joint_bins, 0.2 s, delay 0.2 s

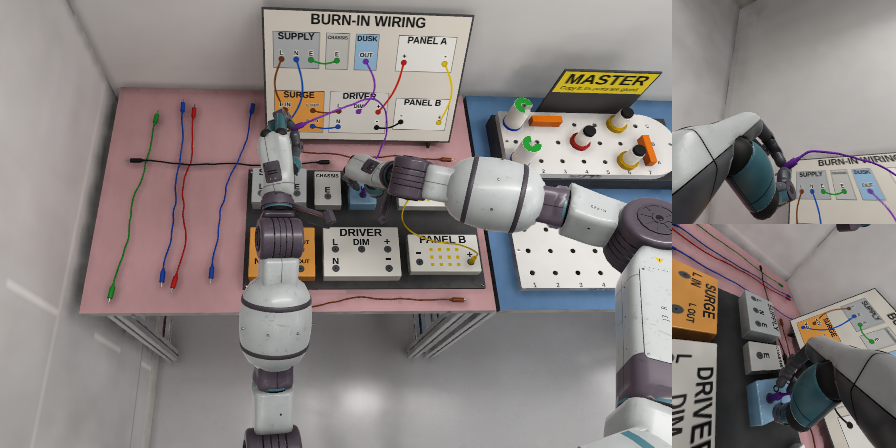R joints 85 41 -92 96 45 -53 32, 766 -123 79, 12 -22 -97, 83 55 -2, 24, tips 22 36 153, 34 80 154, 9 80 155. L joints 32 5 -14 106 -4 -27 37, 830 53 303, 81 -41 -42, -54 -24 -81, 0, tips 28 -45 133, 27 -69 135, 9 -56 79. Torso joints 551. Base. Camera 216 198 1201, 38 -18 -91, -28 -96 7

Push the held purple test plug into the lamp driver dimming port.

132 128 137 137 140 105 149 51 128 128 128 128 128 128 128 128 128 128 128 128 128 128 128 128 0 128 128 128 128 128 128 128 128 128 128 128 128 128
